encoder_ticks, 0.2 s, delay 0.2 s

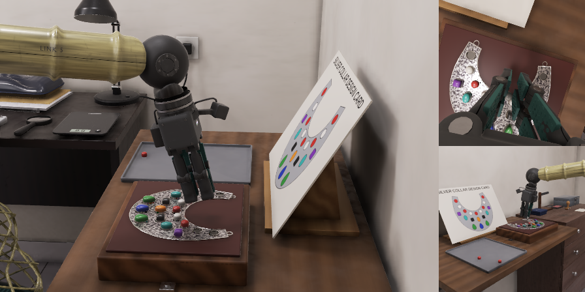R joints 125 48 52 86 -72 -69 21, 875 -379 948, 24 4 -97, 17 -99 0, 13. Torso joints 483. Base. Camera 1123 -1292 1380, -21 91 -35, 97 23 1
3470,2596,2645,3029,1233,1266,2283,13,483,0,0,2048

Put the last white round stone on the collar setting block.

3438,2599,2644,2955,1240,1274,2210,8,484,0,0,2048
